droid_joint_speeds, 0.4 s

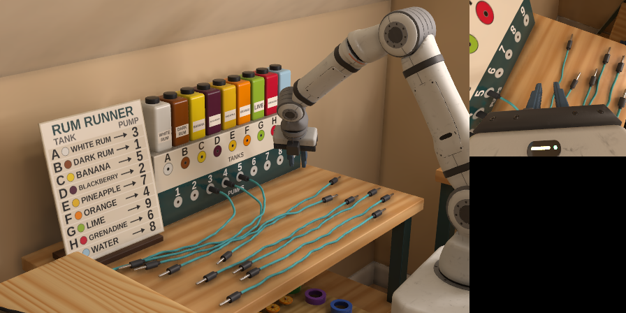R joints 5 25 106 -41 42 92, 605 -150 115, 18 -46 -87, -93 -37 0, 23. Torso joints 389. Base. Camera -349 1429 799, 56 -76 -34, -80 -59 -1

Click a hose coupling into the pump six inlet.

[0.11, 0.09, 0.05, 0.12, 0.41, 0.95, 0.79, 0.000, 0.000, 0.000, 0.000]
